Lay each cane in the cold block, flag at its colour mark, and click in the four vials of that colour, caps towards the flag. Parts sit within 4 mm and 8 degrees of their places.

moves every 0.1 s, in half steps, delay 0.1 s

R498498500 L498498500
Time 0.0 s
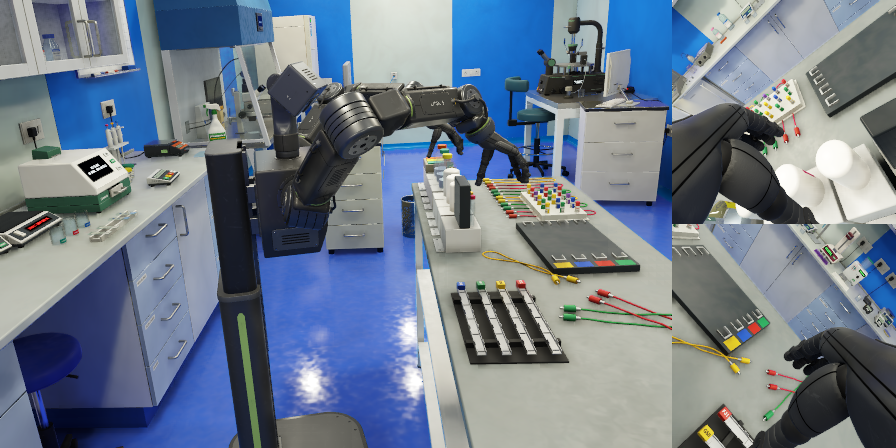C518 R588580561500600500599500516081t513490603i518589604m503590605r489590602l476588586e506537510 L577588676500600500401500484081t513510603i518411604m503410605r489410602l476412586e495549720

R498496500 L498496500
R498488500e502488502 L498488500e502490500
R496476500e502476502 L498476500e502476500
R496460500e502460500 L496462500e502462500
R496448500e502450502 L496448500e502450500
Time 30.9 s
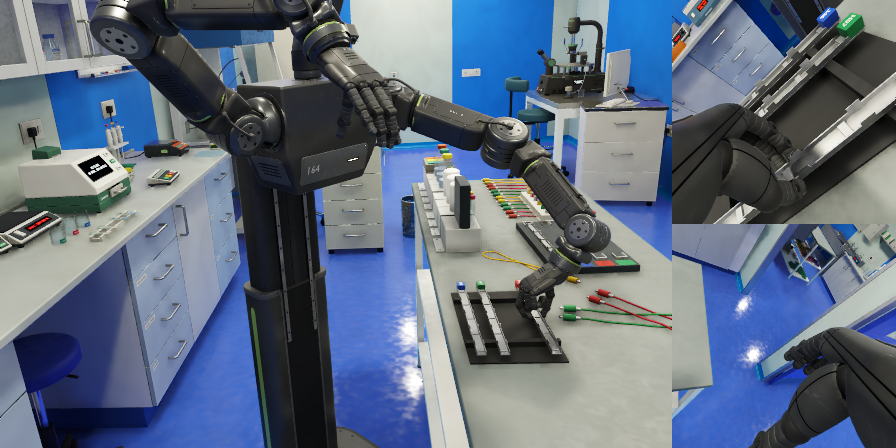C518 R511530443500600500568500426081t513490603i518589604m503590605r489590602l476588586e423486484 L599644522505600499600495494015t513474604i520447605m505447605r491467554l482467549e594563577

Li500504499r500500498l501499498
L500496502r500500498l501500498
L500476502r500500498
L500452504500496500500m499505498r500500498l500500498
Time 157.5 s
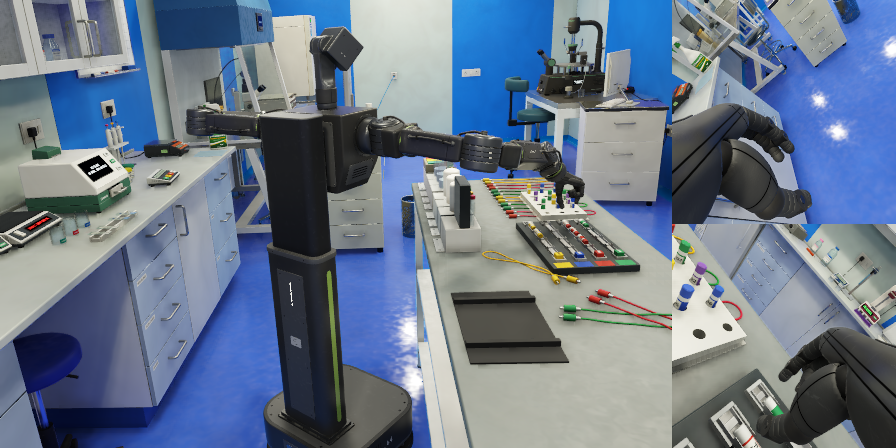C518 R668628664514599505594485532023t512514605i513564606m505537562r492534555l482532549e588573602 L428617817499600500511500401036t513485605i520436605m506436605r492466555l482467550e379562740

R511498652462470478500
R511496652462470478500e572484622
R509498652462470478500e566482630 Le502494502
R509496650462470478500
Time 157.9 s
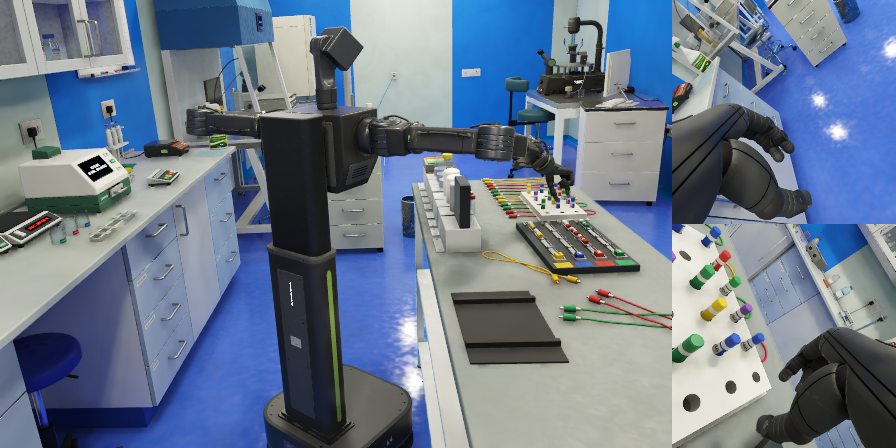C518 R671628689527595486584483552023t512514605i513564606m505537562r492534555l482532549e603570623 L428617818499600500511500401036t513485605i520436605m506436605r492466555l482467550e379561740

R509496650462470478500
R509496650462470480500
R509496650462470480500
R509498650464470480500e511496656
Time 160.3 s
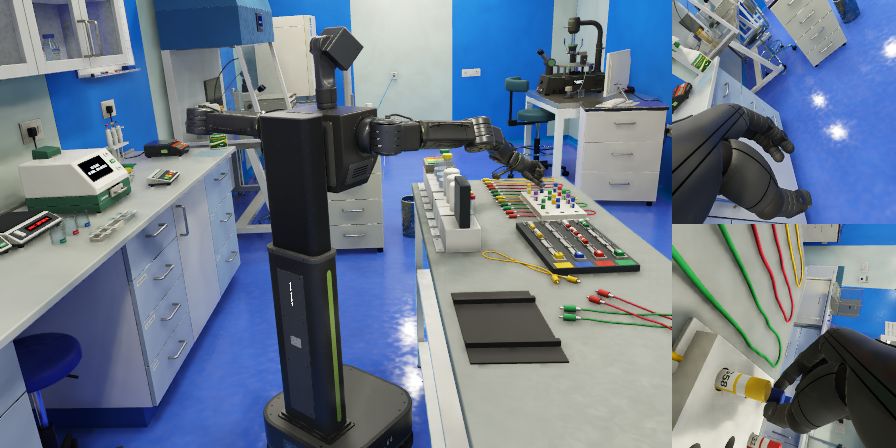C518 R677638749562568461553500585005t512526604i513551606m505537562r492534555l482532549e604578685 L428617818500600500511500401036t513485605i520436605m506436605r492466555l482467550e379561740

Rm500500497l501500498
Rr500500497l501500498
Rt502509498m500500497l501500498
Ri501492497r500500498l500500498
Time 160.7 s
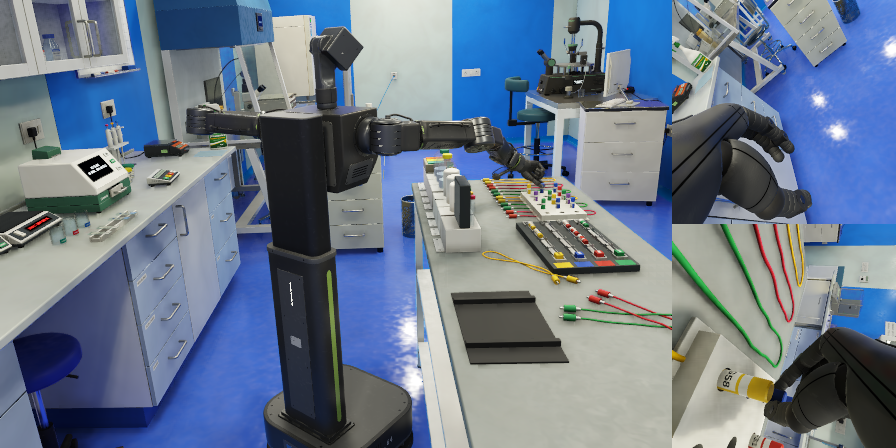C518 R677638749562568462553500585003t512527604i513549606m505536560r492534553l483533548e604578685 L428617818500600500511500401036t513485605i520436605m506436605r492466555l482467550e379561740

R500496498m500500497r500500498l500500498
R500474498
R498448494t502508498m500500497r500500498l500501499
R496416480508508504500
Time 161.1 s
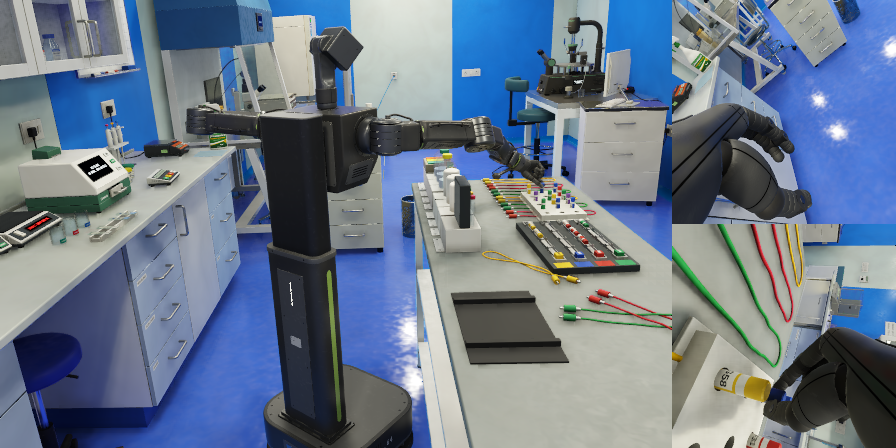C518 R677636749562568462552500585002t513527605i513549605m505536556r492534551l482533545e604576684 L428617818500600500511500401036t513485605i520436605m506436605r492466555l482467550e379561740

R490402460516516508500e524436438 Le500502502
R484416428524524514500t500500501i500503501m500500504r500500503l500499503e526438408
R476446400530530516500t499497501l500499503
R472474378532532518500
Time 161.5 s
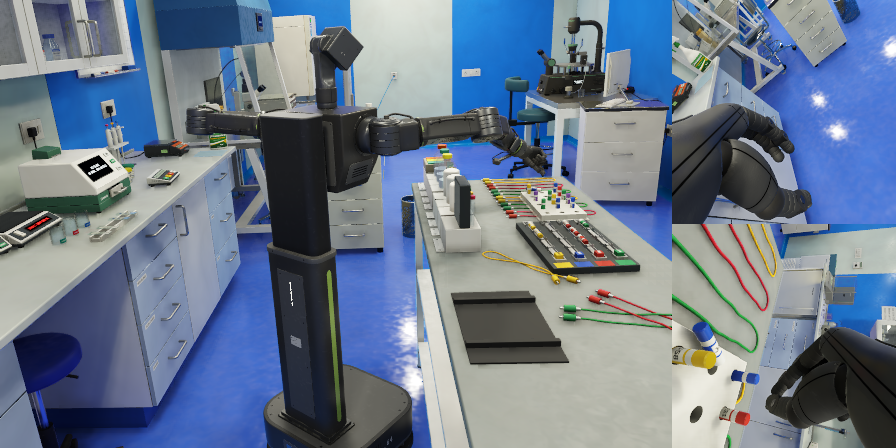C518 R675623741555575463561495579000t513531604i514547605m505536558r492533552l482533547e608567672 L428617818500600500511500401036t513485605i520436605m506436605r492466555l482467550e379561739

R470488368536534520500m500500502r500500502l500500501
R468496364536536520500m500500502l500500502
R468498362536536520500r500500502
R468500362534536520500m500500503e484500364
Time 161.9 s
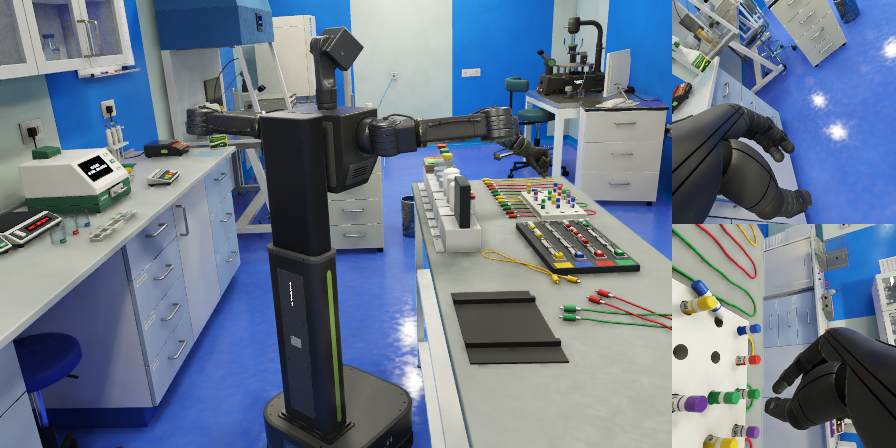C518 R670622721541586470574488566000t513530604i514548605m505536560r492533554l482532549e610566650 L428617818500600500511500401036t513485605i520436605m506436605r492466555l482467550e379562740

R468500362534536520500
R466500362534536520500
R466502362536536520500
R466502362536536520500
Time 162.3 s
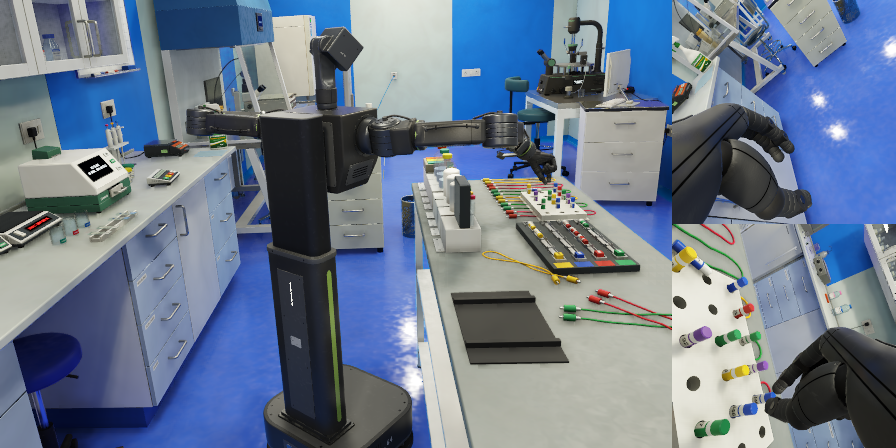C518 R665622701527594480586485548000t513530604i514548605m505536563r492534555l482533550e605567629 L428617818500600500511500401036t513485605i520436605m506436605r492466555l482467550e379562740

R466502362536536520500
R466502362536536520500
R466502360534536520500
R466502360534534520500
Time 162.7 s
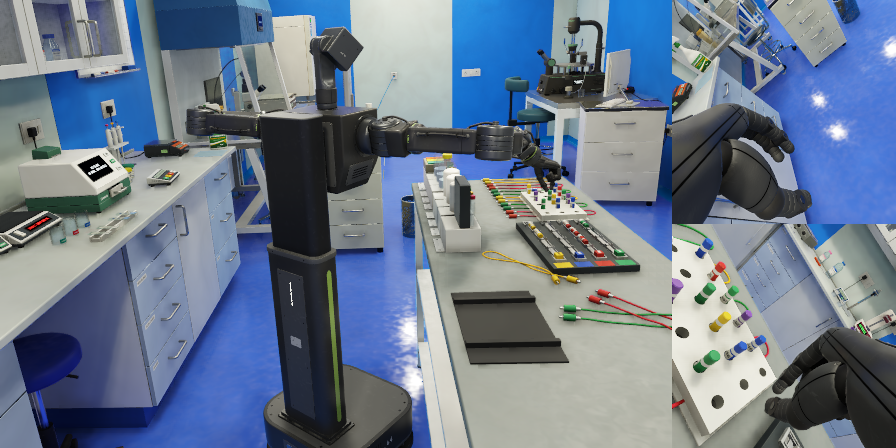C518 R660623683516598493594487531000t513530604i514548605m505536563r492534555l482533550e598570615 L428617818500600500511500401036t513485605i520436605m506436605r492466555l482467550e379562740

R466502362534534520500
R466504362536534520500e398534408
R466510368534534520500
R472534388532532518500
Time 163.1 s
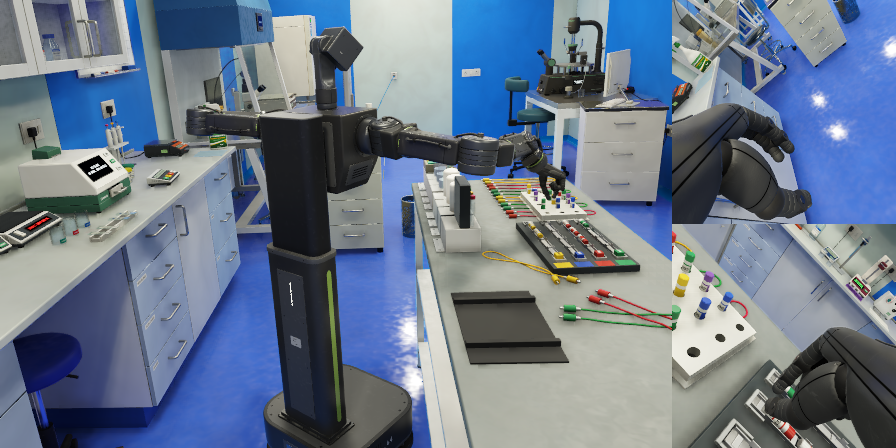C518 R654624660505599511599494509000t513530604i514548605m505536563r492534555l482533550e580576595 L428617817500600500511500401036t513485605i520436605m506436605r492466555l482467550e379562740

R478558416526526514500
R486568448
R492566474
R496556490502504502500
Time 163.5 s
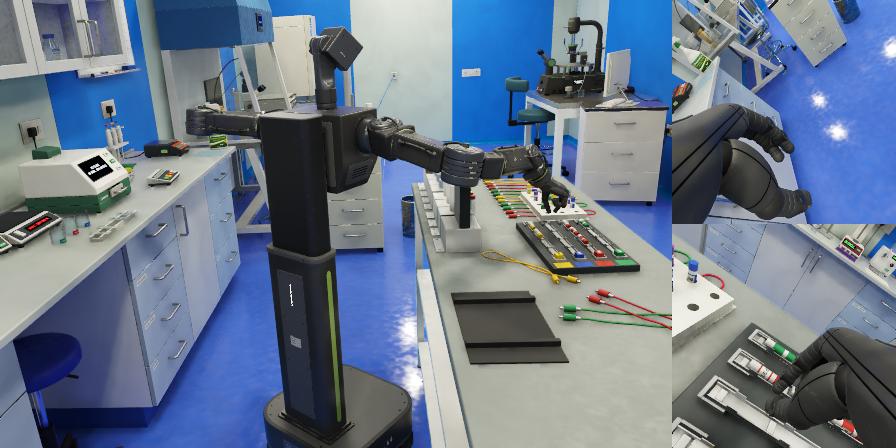C518 R651632650501598522600499498000t513530604i514548605m505536563r492534555l482533550e573578590 L428617817500600500511500401036t513485605i520436605m506436605r492466555l482467550e379562740

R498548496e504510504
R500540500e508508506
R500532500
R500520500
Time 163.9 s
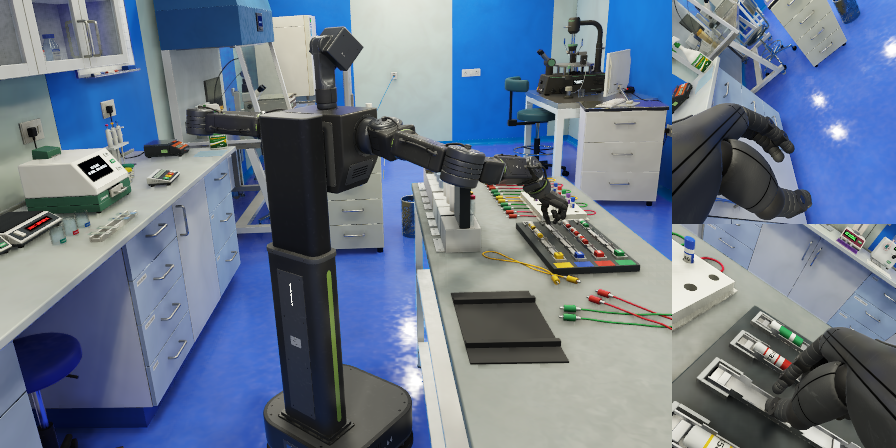C518 R651639650501598522600500497000t513530604i514548605m505536563r492534555l482533550e573579591 L428617817500600500511500401036t513485605i520436605m506436605r492466555l482467550e379562740

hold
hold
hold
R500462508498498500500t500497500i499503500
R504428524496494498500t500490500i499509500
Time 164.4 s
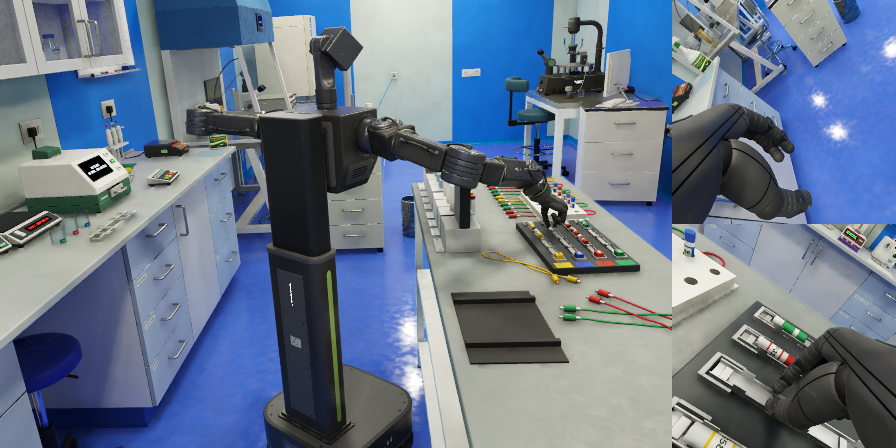C518 R651641650501598522600500497000t513530604i514548605m505536563r492534555l482533550e574579591 L428617817500600500511500401036t513485605i520436605m506436605r492466555l482467550e379562740

R508420562486486494500t500485500i499514500
R512438602478476490500t500487500i499513500
R516464634470468488500
R519482650466464486500t500497500i500503500
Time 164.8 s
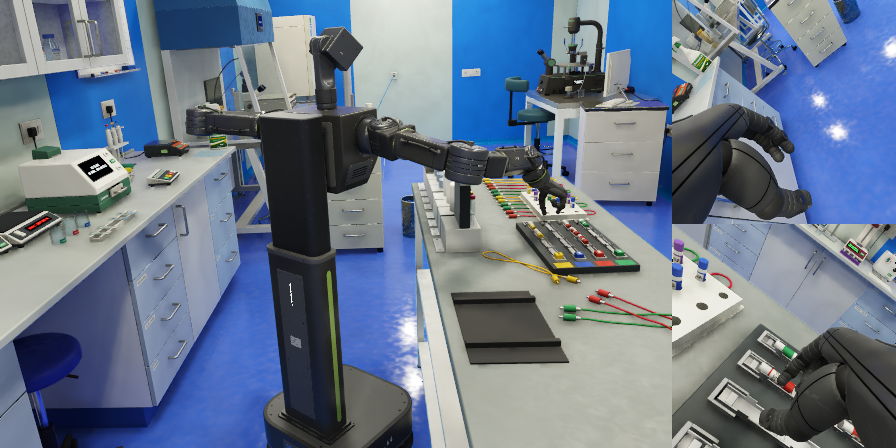C518 R653630659502599515600497505021t512516604i513562605m505536563r492534555l482533550e581576596 L428617817500600500511500401036t513485605i520436605m506436605r492466555l482467550e379562740

R519490656464464484500
R517494658464464484500
R515496658464462484500
R515496658466462484500e583468642 Le500502500
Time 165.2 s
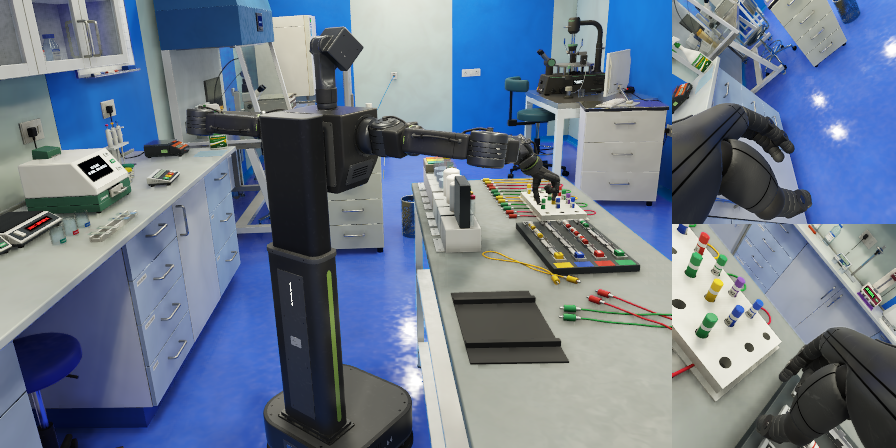C518 R656629679508600499597493523023t512514604i513564605m505536563r492534555l482533550e594572608 L428617818499600500511500401036t513485605i520436605m506436605r492466555l482467550e379562740

R517496658466462484500
R517494656466464484500
R517494656466464484500
R515496654466462484500
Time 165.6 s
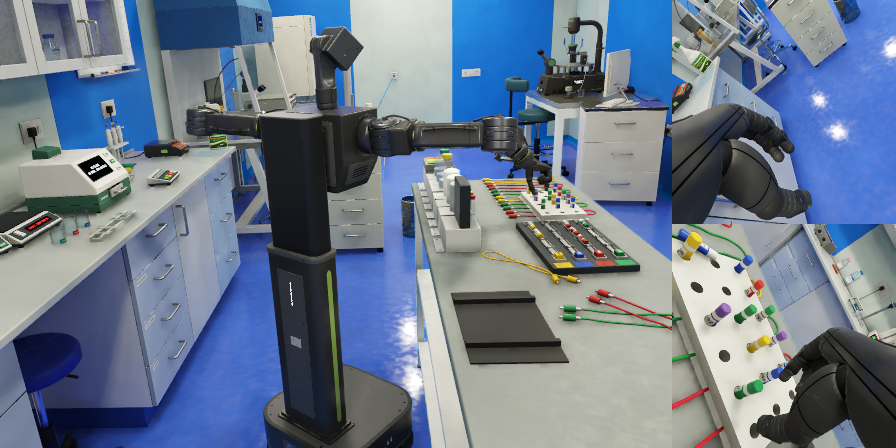C518 R660628705519596481589492545023t512514604i513564605m505536563r492534555l482533550e608566637 L428617818499600500511500401036t513485605i520436605m506436605r492466555l482467550e379562740

R515496654466462484500e519486668
R515496654466462484500
R515498654466462484500
R513502650466464484500
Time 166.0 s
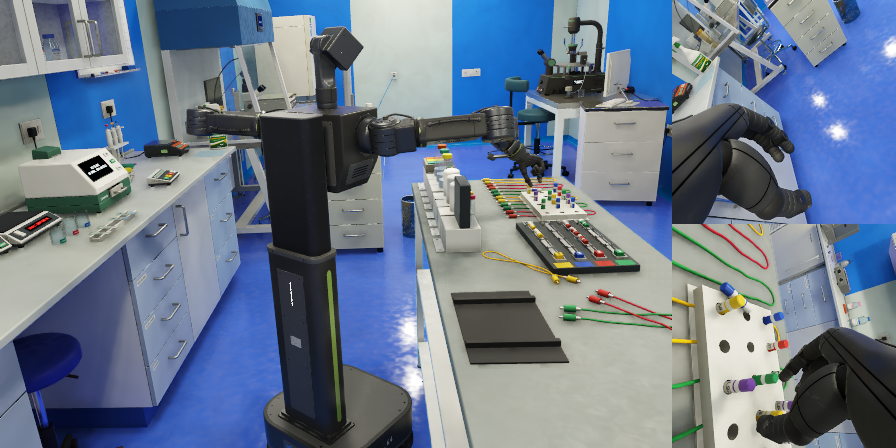C518 R663628729531590469578495563023t512514604i513564605m505536563r492534555l482533550e610565662 L428617818499600500511500401036t513485605i520436605m506436605r492466555l482467550e379562740

R512518624474472486500
R508536590482480490500
R506534552
hold
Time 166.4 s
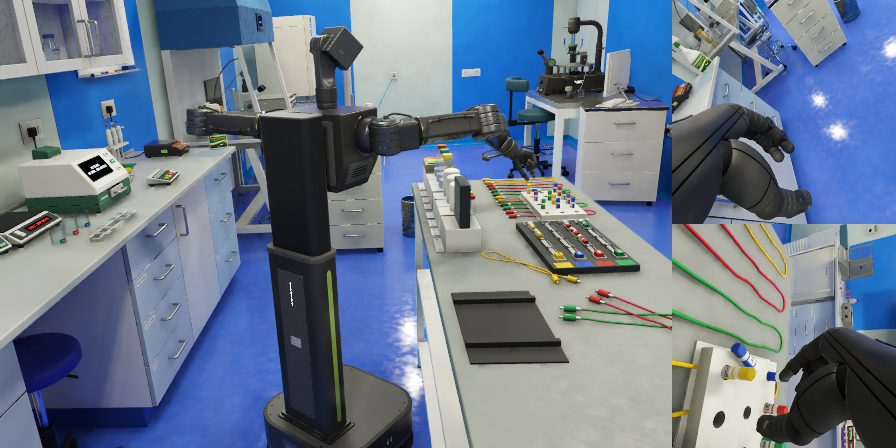C518 R665629746541583462568500573023t512514604i513564605m505536563r492534555l482533550e607568678 L428617818500600500511500401036t513485605i520436605m506436605r492466555l482467550e379562740

hold
hold
hold
hold
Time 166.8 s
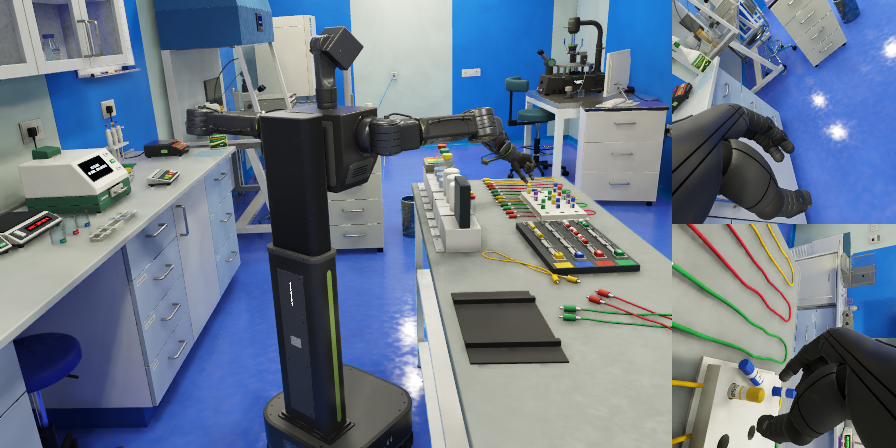C518 R665632749543582462566500575023t512514604i513564605m505536563r492534555l482533550e605570682 L428617818500600500511500401036t513485605i520436605m506436605r492466555l482467550e379562739

hold
R500500496
R502500494
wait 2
R500498496
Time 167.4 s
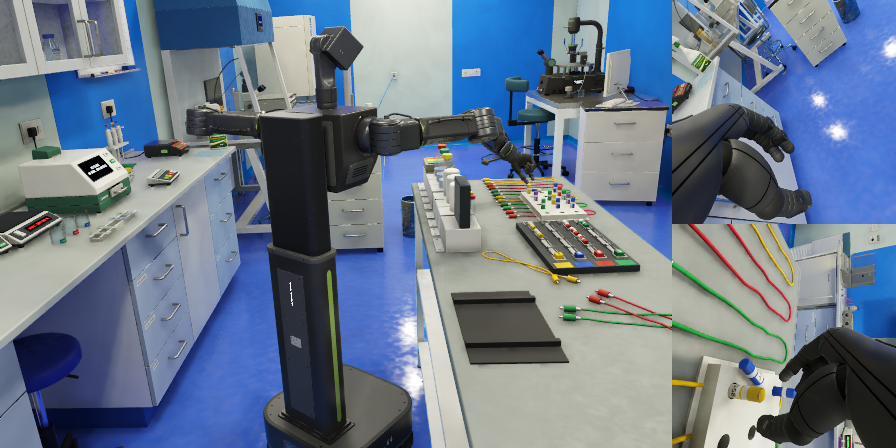C518 R666632749543582462566500575023t512514604i513564605m505536563r492534555l482533550e605570682 L428617818500600500511500401036t513485605i520436605m506436605r492466555l482467550e379562739

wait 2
R498512498t500504500i500497500
R498526500t500509500i500492500
R496532500t500513500i500488500
R498530500t500512500i500488500
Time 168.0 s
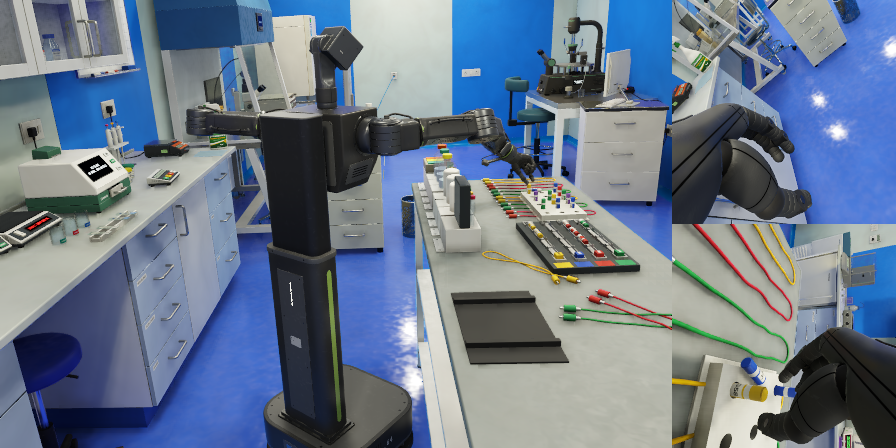C518 R666634749543582462567500575018t512518605i513561605m505536563r492534555l482533550e605571682 L428617818500600500511500401036t513485605i520436605m506436605r492466555l482467550e379562740

R498520498t500503499i500496499m500500499
Rt501507498i501492498m500500497r500500498l501501498
Rt501502499i501497499m500500499r500500501l501500500
Rt501505499i501494499m500500499r500500499l500500499
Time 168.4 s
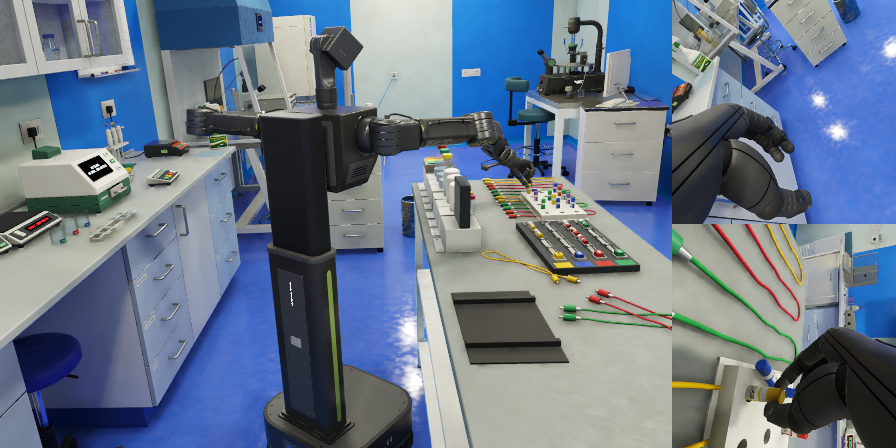C518 R665638749543582461567500575004t512527604i513551605m506536562r492534555l482533549e605573683 L428617818500600500511500401036t513485605i520436605m506436605r492466555l482467550e379562740

Rm500500498r500501498l500500499
Rt501506499i501494499m500500497r500500497l500500498
Ri501494498
Rt501507498i501493498m500500497r500500498l500500498
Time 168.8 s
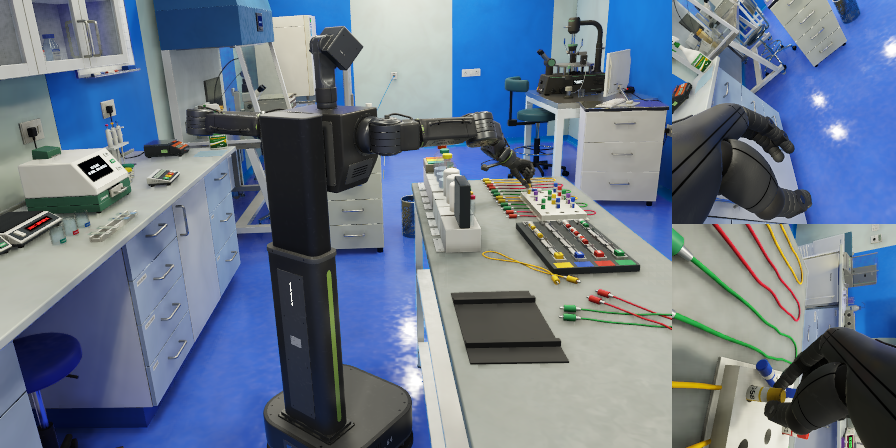C518 R665638749543582462567500575003t512528604i513550605m506537559r492534552l482533547e605573683 L428617818500600500511500401036t513485605i520436605m506436605r492466555l482467550e379562740

R500496498r500500498
R500476498m500500497r500500498l500501498e500480496
R500448494502500500500r500501498e506466488 Le500498500
R498416478508504502500e514448460
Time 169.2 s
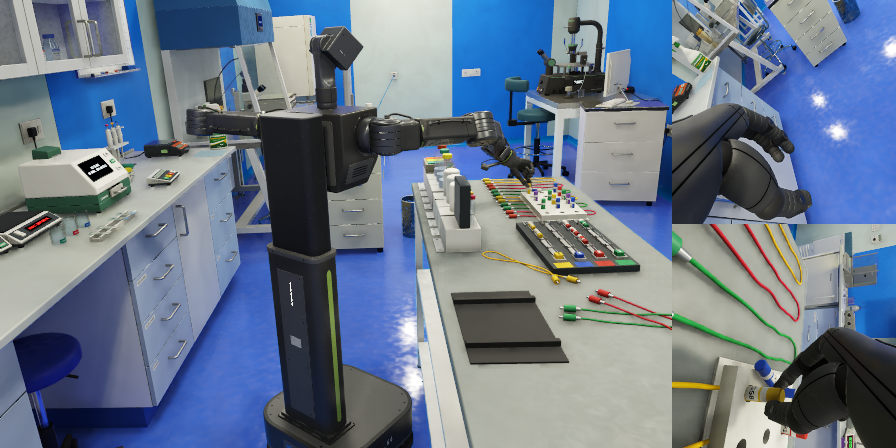C518 R665635749543582462566500575002t512528604i513550605m506537555r492534550l482534545e605571683 L428617818500600500511500401036t513485605i520436605m506436605r492466555l482467550e379562740

R492402454514510506500e520440432
R484416418520516510500
R478446386526520512500m500501499r499501499l500501499
R474474364528524514500
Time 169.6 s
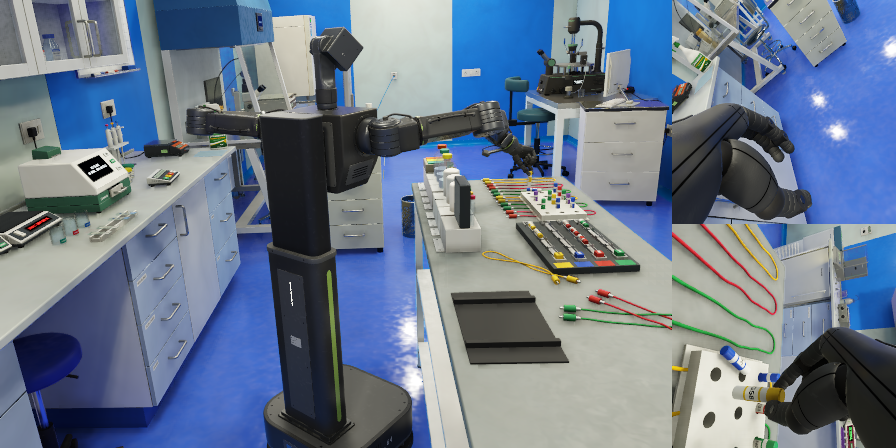C518 R664624743539586466570497571002t512528604i513550605m506537555r492535549l482534545e607565675 L428617818500600500511500401036t513485605i520436605m506436605r492466555l482467550e379561739

R473490352530526514500
R471498348530526514500
R471500348530526514500
R471500348530524514500e467518338
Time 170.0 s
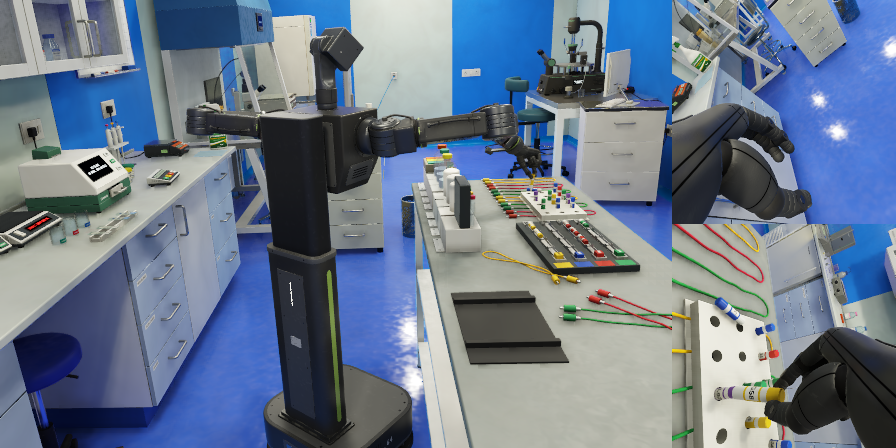C518 R660622721529592475579491561003t512528604i513550605m506538554r491535548l482535544e610563650 L428617818500600500511500401036t513485605i520436605m506436605r492466555l482467550e379561740

R469500346530524514500
R469502346530524514500
R469502348530526514500
R469502348530526514500
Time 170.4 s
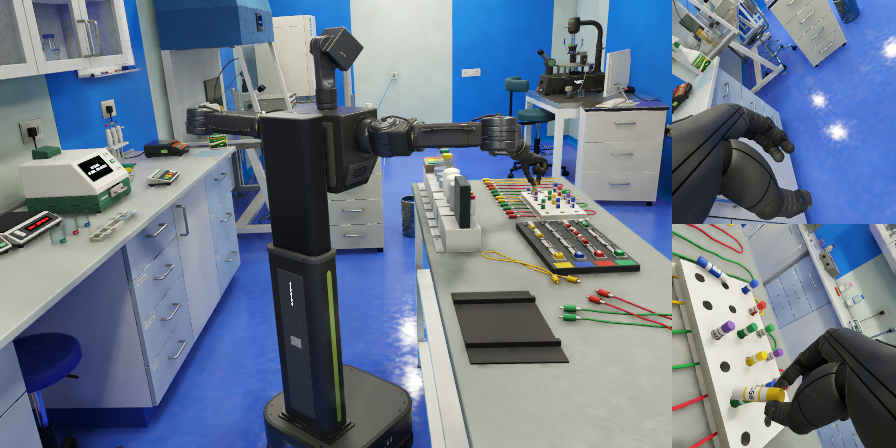C518 R655622696519598489587488547003t512528604i513550605m506538554r491535548l482535544e601568619 L428617818500600500511500401036t513485605i520436605m506436605r492466555l482467550e379561740

R469502348530526514500
R469502346530526514500
R469500346530524514500e378554388
R469502346530524514500e372554402
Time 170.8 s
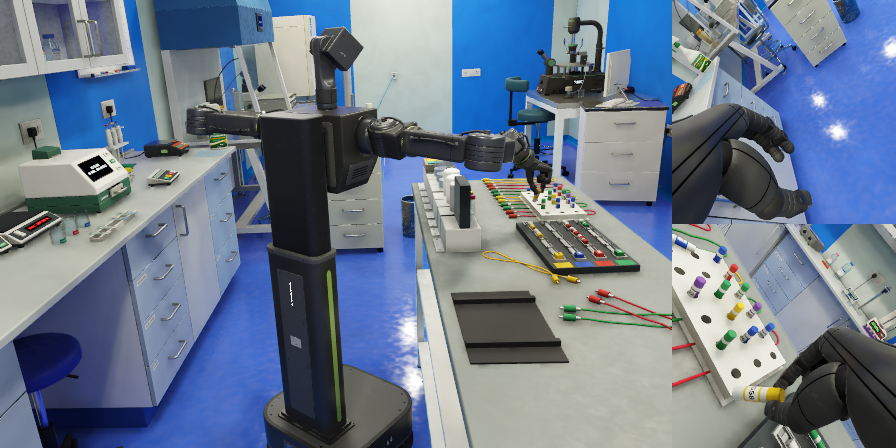C518 R650623674511599503594488533003t512528604i513550605m506538554r491535548l482535544e585575599 L428617818500600500511500401036t513485605i520436605m506436605r492466555l482467550e379561740

R469502348530524514500
R469504350530524514500
R469504350530524514500
R471502350530526512500e378524454
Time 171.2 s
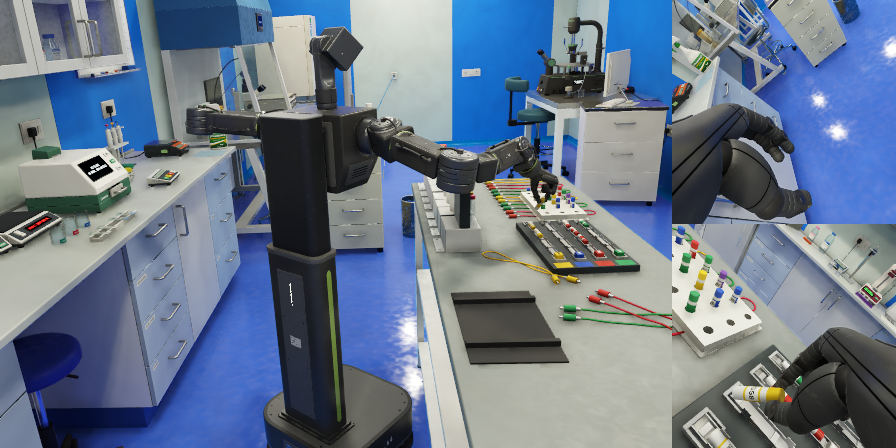C518 R645623651505598518598491520003t512528604i513550605m506538554r491535548l482535544e565582587 L428617817500600500511500401036t513485605i520436605m506436605r492466555l482467550e379561740

R471502350530526512500t502506499e384528466
R471504350530526512500e394526476
R471510354530524514500e406524484
R474534378526520512500e428524492
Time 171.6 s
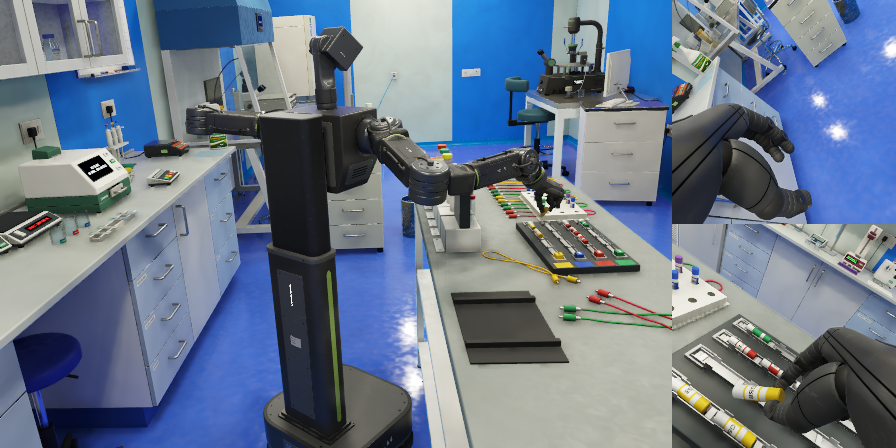C518 R640624629502594533600496505003t513528604i513549605m506538554r491535548l482535544e548586582 L428617817500600500511500401036t513485605i520436605m506436605r492466555l482467550e379561740

R480556408522516510500e450530500
R488568446514512506500
R494566472
R498558490e496504500
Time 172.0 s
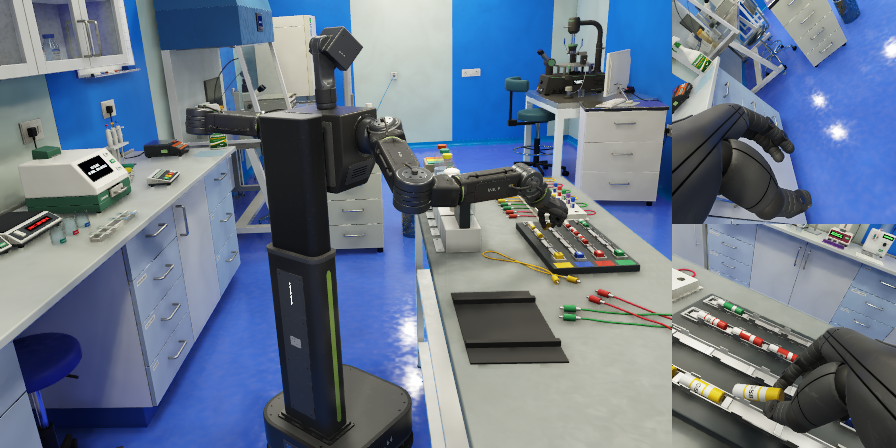C518 R638632617501591542600500498003t513528604i513549605m506538554r491535548l482535544e541590582 L428617817500600500511500401036t513485605i520436605m506436605r492466555l482467550e379561740

R500550498e506492498
R500540500e508490498
R500532500e504492498
R500522500e504498500
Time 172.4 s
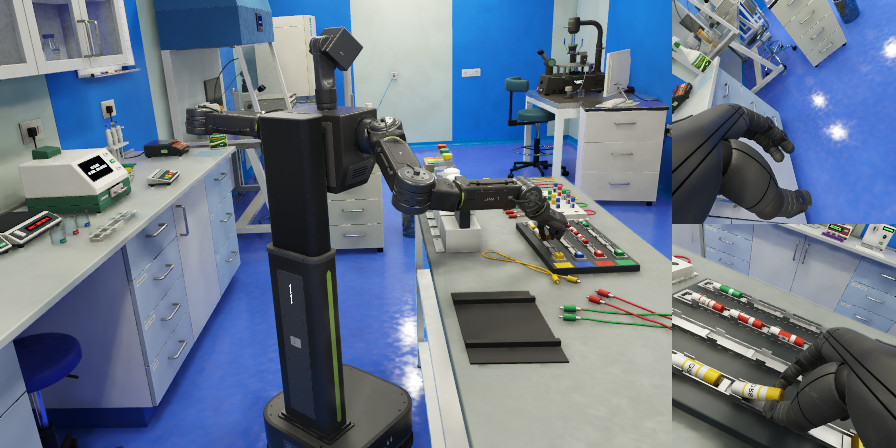C518 R638639617501590543600500497003t513528604i513549605m506538554r491535548l482535544e542589582 L428617817500600500511500401036t513485605i520436605m506436605r492466555l482467550e379561740

hold
hold
hold
hold
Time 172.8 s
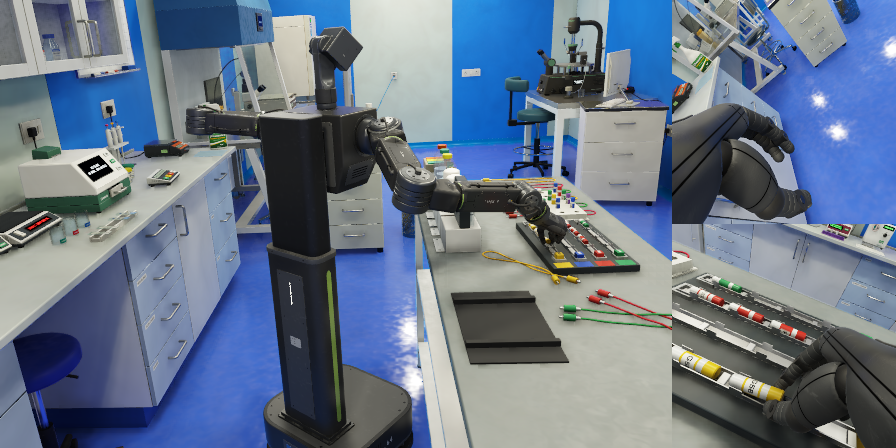C518 R638641617501591542600500497003t513528604i513549605m506538554r491535548l482535544e542589582 L428617817500600500511500401036t513485605i520436605m506436605r492466555l482467550e379561740

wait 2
R500500504
hold
Rt500507498
R500500504
hold
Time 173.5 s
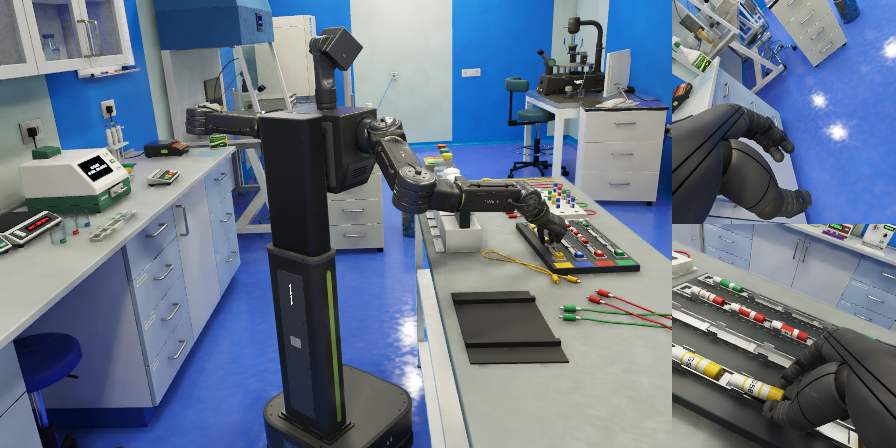C518 R638641617501591542600500497003t513528604i513549605m506538554r491535548l482535544e542589582 L428617817500600500511500401036t513485605i520436605m506436605r492466555l482467550e379561740

hold
hold
R500502500t500505498i501494498
R500504500t500502499i500498499
Rt500499500i500501500
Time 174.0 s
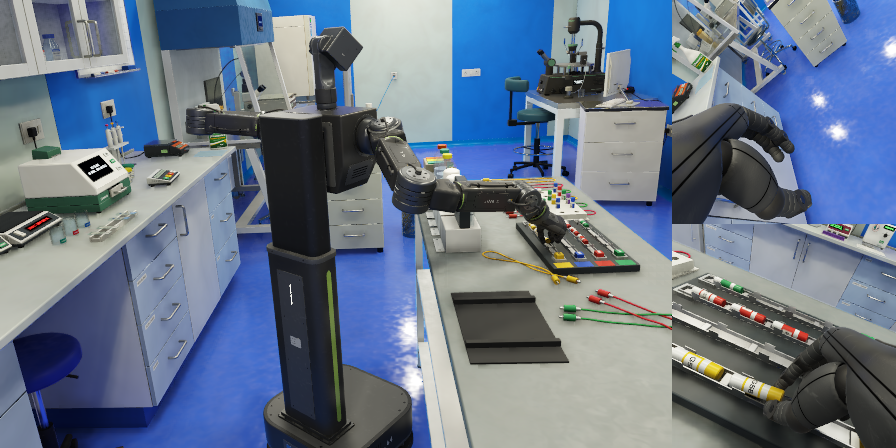C518 R638641618501591542600500497003t513528604i513549605m506538554r491535548l482535544e542589582 L428617817500600500511500401036t513485605i520436605m506436605r492466555l482467550e379561740

R502500502t500499500
R502488504t500498500i500502500
R502478506t500498500i499503500
R500478506t500497500i499504500
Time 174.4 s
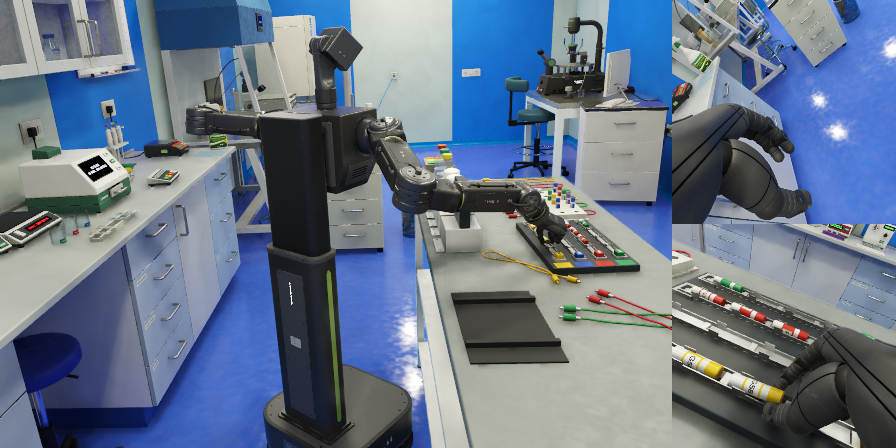C518 R638640618501591542600500497006t512525604i513551605m506538554r491535548l482535544e543589582 L428617817500600500511500401036t513485605i520436605m506436605r492466555l482467550e379561740

Rt500498500m500499502r500500502l500499502
Ri500503500m500499504r500500503l500499503
Rm500500504r500500503l500500503
Rm500500504r500500503l500500502
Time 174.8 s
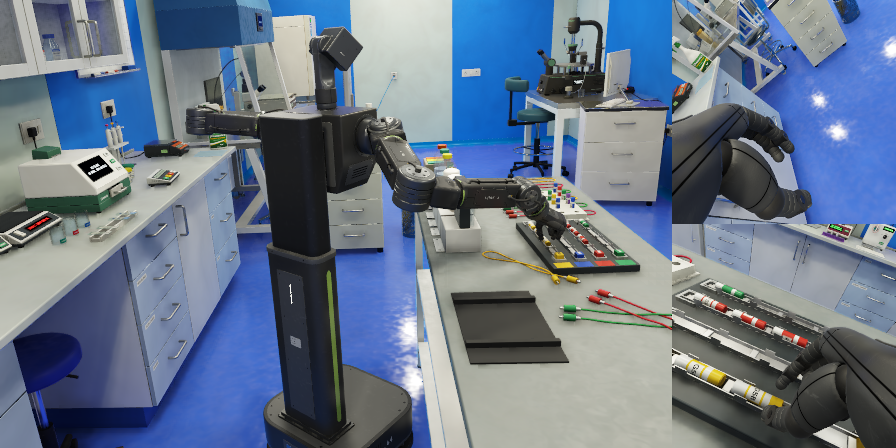C518 R638638618501591542600500497010t512523604i513555605m506537557r491535551l482534546e542588582 L428617817500600500511500401036t513485605i520436605m506436605r492466555l482467550e379561740

Rm499501503
R500500504t500503500i500498500m499500504r500498504l501499503
R502500512t500505500i500496500
R502500520i500496500r500499502
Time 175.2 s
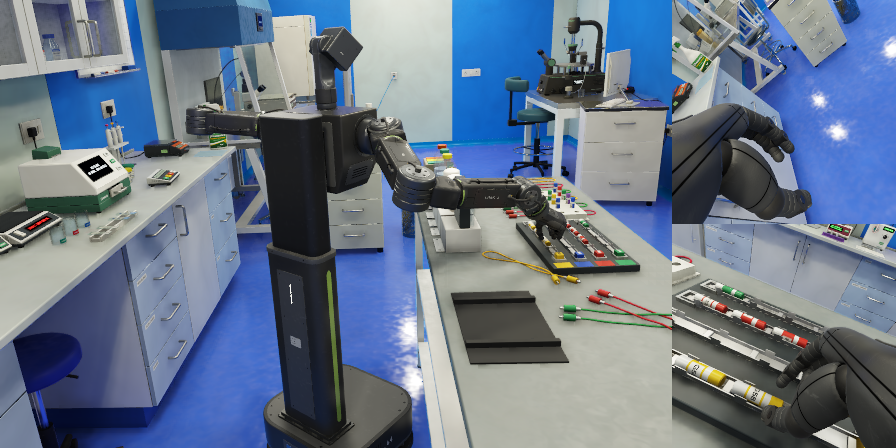C518 R638638618501591542600500497010t512523604i513556605m505537561r491535553l482534548e542588582 L428617817500600500511500401036t513485605i520436605m506436605r492466555l482467550e379561740

R502500522t500504500i500495500
R502502520t500504500i500495500
R500502516t500504500i500495500
R500502514t500504500i501495500
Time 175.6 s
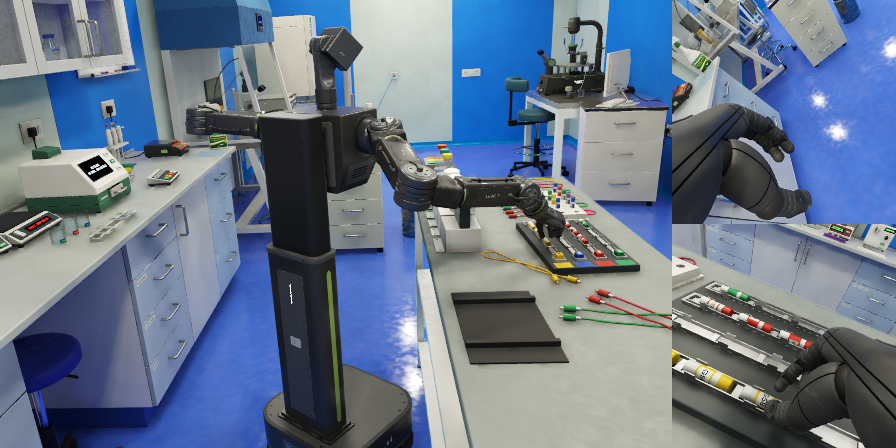C518 R638638621501591542600500497001t512530604i513549605m505537562r491534556l482533550e544588582 L428617817500600500511500401036t513485605i520436605m506436605r492466555l482467550e379561740

R500504512t500504500i501495500
R500506510t500504500i501495500
Rt500504500
R502506504t500503499i500496499
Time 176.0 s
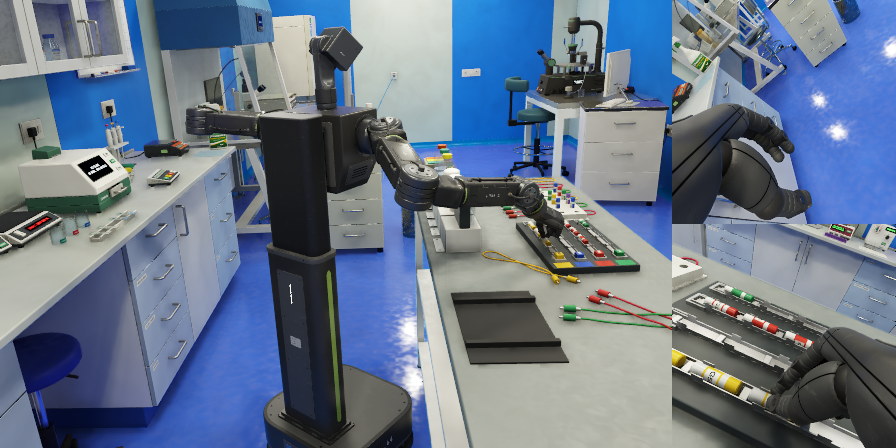C518 R638639623501591542600500497000t513534605i514545606m505537562r491534556l482533550e544588582 L428617817500600500511500401036t513485605i520436605m506436605r492466555l482467550e379561740

R502506502t501508497i501490496m500500498r500500498l500500499
R500506500i501491497m501500497l500500498
R500506498t501510497i502490496r500500497
R500504496t501509497i502492497m500500497l501500498
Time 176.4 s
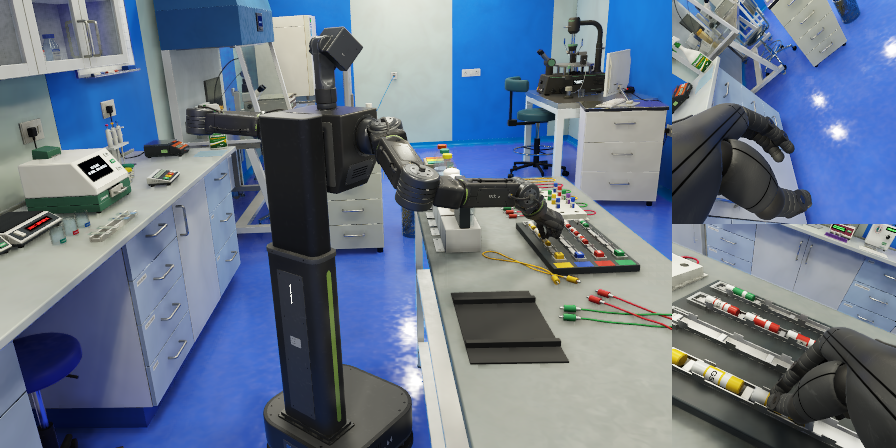C518 R638639623501591542600500497000t513534604i514543605m505537560r491534554l482533549e544588582 L428617817500600500511500401036t513485605i520436605m506436605r492466555l482467550e379561740

R500504494r500500498l501500498
R500504492m500500497r500500498
R500510492r500500498l500500498
R500516494m500500498r500501498
